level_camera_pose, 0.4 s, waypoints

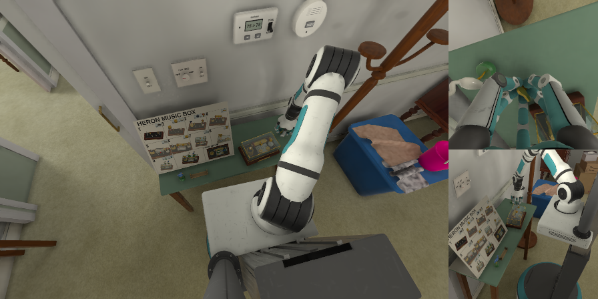R 353 879 592, 0 100 0, -81 0 -59, 10, tips 0 -15 145, 12 -4 144, 8 10 145, -7 10 145, -12 -4 144. Camera 915, 0 88 47, 100 0 0
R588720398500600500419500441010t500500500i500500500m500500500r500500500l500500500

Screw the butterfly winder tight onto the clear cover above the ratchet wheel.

R566697387498600497444496417000t500505498i494502496m495494496r506493495l506502497
